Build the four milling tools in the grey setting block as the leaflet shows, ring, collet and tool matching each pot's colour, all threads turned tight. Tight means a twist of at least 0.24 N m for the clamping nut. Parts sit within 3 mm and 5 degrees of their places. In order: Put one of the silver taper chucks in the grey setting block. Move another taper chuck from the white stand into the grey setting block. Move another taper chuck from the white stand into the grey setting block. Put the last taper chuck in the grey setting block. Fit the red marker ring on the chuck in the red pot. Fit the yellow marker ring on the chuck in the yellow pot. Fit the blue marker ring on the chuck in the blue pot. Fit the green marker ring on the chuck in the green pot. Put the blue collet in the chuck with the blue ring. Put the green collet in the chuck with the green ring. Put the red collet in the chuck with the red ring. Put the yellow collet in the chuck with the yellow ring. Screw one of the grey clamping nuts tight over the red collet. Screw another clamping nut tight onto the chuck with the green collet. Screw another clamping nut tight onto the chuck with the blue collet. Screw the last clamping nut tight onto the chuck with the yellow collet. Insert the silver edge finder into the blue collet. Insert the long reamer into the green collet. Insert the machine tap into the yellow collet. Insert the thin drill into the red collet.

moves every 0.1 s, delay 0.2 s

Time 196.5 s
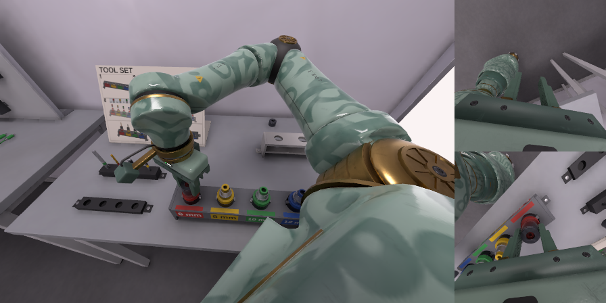C546 R476583299499600500420499561035e529528348 L392569195500600500432500573035e404543130 E454546

R501500500500555500500
R501500499500554499500
R501500499500554499500
R501500500500554500500
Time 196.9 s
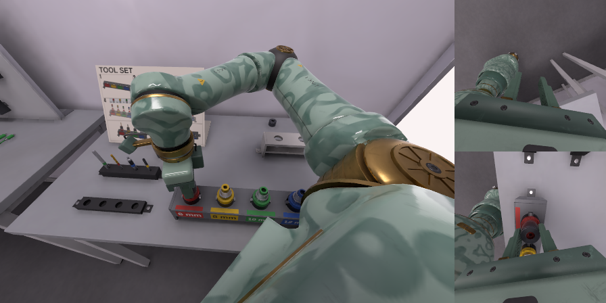C546 R476583299499600500478500598035e529532349 L392569195500600500432500573035e404543130 E454546

R501500500499555500500
R501500500499554500500
R501500499500554500500
R500500500500555499500
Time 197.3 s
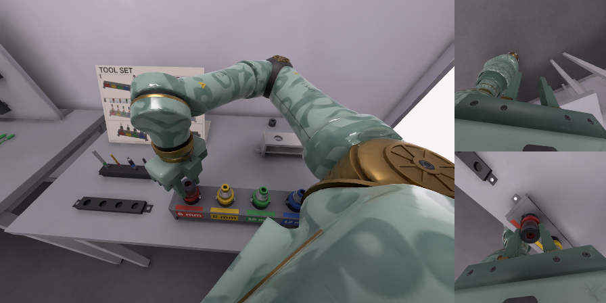C546 R476584299500600500563500577035e528537349 L392569195500600500432500573035e404543130 E454546

R500500500500555499500
R500500500500556500500
R501500499500554500500
R501500499500542500500
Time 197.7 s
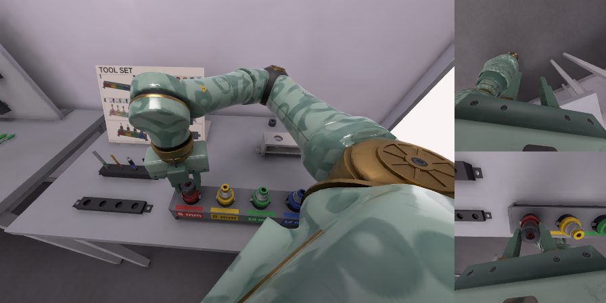C546 R476583299500600500600500508035e527542349 L392569195500600500432500573035e404543129 E454546

R501500499500530500500
R501500500499517500500
R501500500
hold
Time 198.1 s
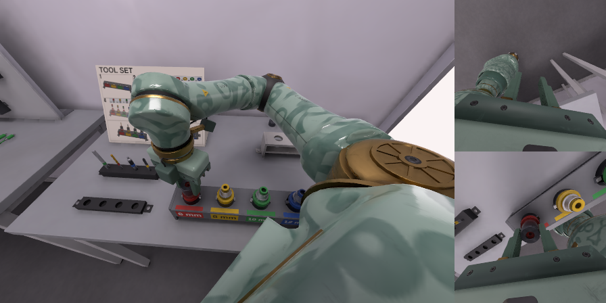C546 R476583299499600500589501455035e526547348 L392569195500600500432500573035e404543130 E454546

hold
R501500500500500500520
hold
hold
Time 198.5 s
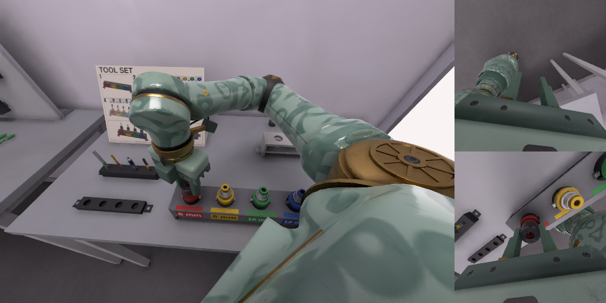C546 R476583299499600500588500453035e526547348 L392569195500600500432500573035e404543130 E454546

hold
R500500499501494500500
R500500499501483500500
R500499500500471500500
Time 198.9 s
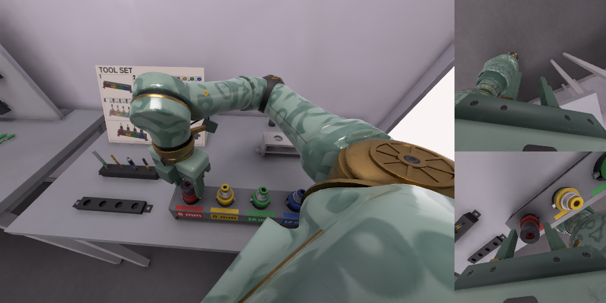C546 R476584299499600499588500453055e526548348 L392569195500600500432500573035e404543130 E454546

R500499500500460500500
R500499500500454500500
R501499500500452500500
R501500500500452500500
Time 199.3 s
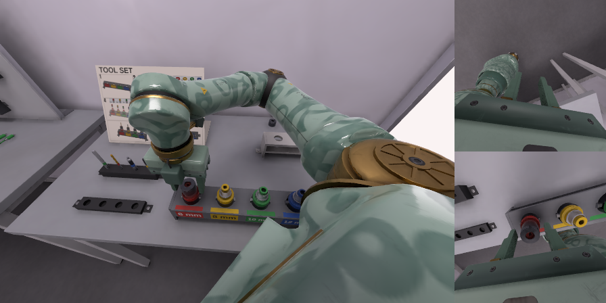C546 R476584299500600500600500499055e526544348 L392569195500600500432500573035e404543129 E454546

R500500500500451501500
R500499500500451501500
R500499500500451500500
R501499500500452500500
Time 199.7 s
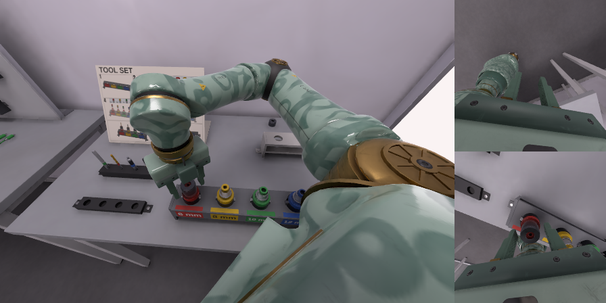C546 R476584299499600500575500566055e527539349 L392569195500600500432500573035e404543130 E454546

R501500500500452500500
R500500500500452500500
R500499500500452500500
R500499500500458501500
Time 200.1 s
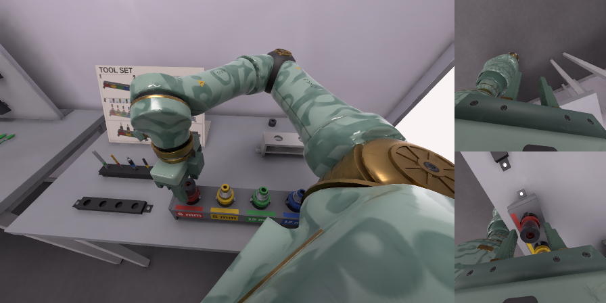C546 R476584299500600500513500599055e528534349 L392569195500600500432500573035e404543130 E454546

R501500500499467500500
R501500500500480500500
R500499500500492500500
hold
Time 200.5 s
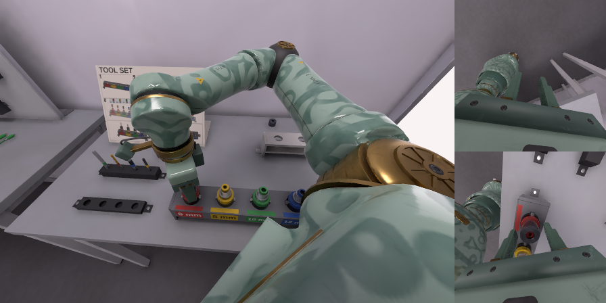C546 R476584299500600500462500593055e529530348 L392569195500600500432500573035e404543130 E454546

hold
hold
R500491499
R502481501
R509477512500499500500
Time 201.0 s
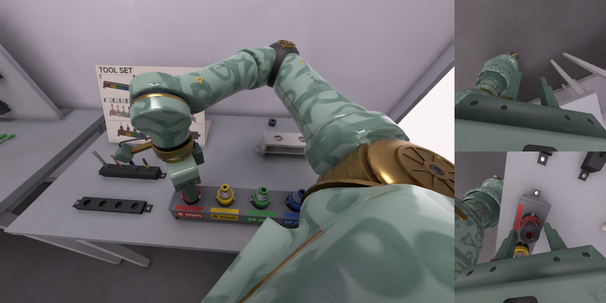C546 R476583299500600500456500590055e529530348 L392569195500600500432500573035e404543130 E454546

R518480524500498500500
R526489535500497500500
R530497541500497500500
R532502543501497500500
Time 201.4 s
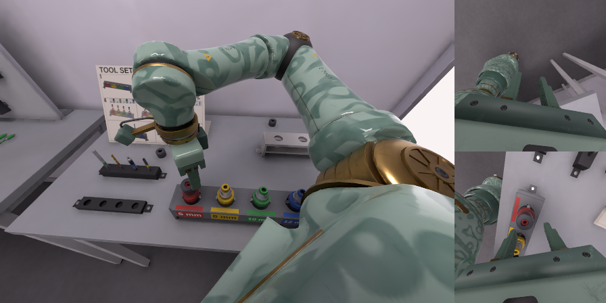C546 R480575304500600500454500589055e537526349 L392569195500600500432500573035e404543130 E454546

R533504543501497500500
R532506542501497499500
R532507544501497499500
R532508543501496499500
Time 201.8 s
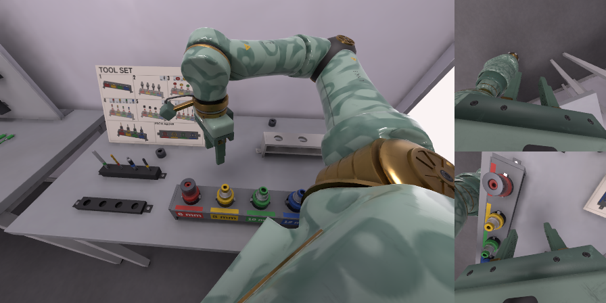C546 R491575319499600500451500587055e560528347 L392569195500600500432500573035e404543129 E454546

R533509543501496500500
R533510543501497500500
R533510544501497499500
R532510543501497499500
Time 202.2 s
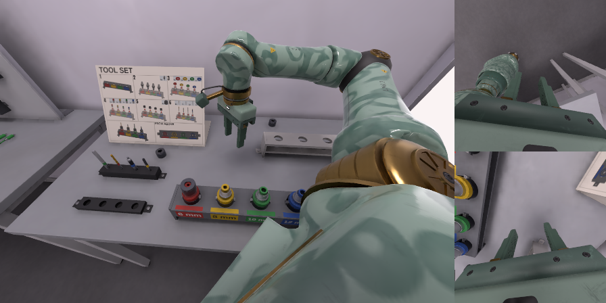C546 R506579340498600500445499584055e578534342 L392569195500600500432500573035e404543129 E454546

R532511542501497499500
R532512542501497499500
R532512543501496499500
R532512542501496499500
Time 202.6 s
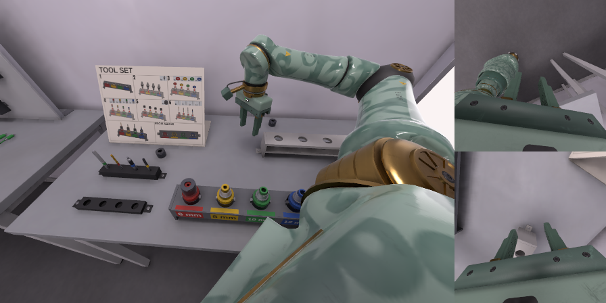C546 R519583358498600500442499581055e588538336 L392569195500600500432500573035e404543129 E454546

R532512543501497499500
R532513543501497500500
R532514543501497500500
R532515542501497499500
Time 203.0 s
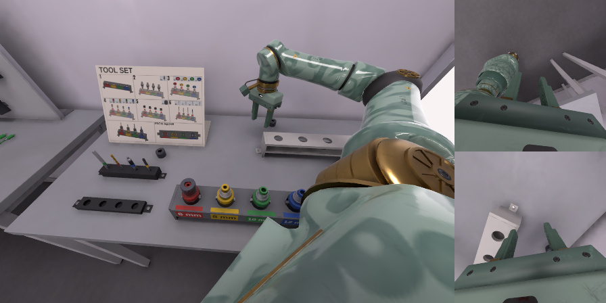C546 R532588376498600500438499578055e591540334 L392569195500600500432500573035e404543130 E454546

R531515541501496499500
R528515538501496499500
R526516534501497499500
R519515525
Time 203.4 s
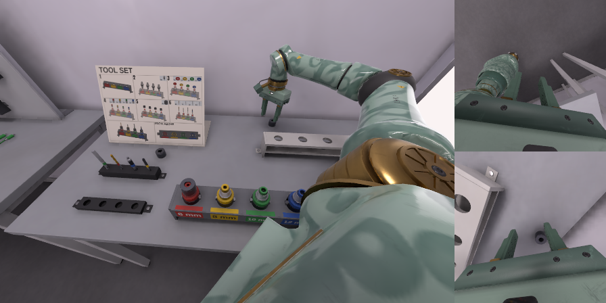C546 R545594394498600499434499575055e588540336 L392569195500600500432500573035e404543129 E454546

R511512515501499500500
R505506507
R502502503
hold
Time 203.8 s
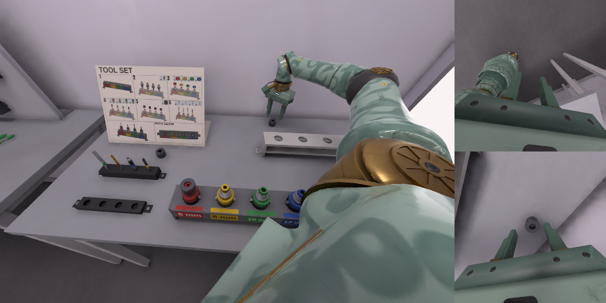C546 R553600405498600500432499573055e583540339 L392569195500600500432500573035e404543129 E454546

hold
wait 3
R499499500
hold
hold
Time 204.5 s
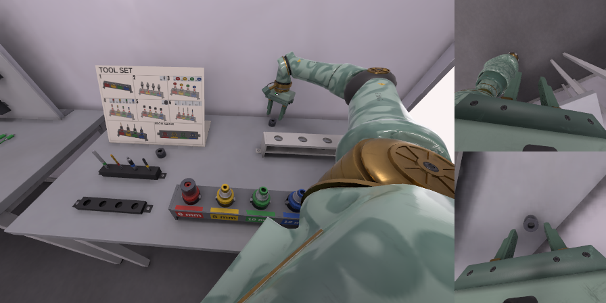C546 R553601406498600500431498573055e583541340 L392569195500600500432500573035e404543130 E454546

hold
R501509500
R501519500500500499500
R500523500
R500522500
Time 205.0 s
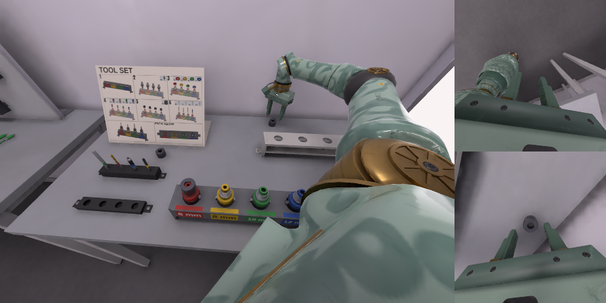C546 R553602406498600500431498573055e582541340 L392569195500600500432500573035e404543130 E454546

R500515500
R500507500
hold
hold
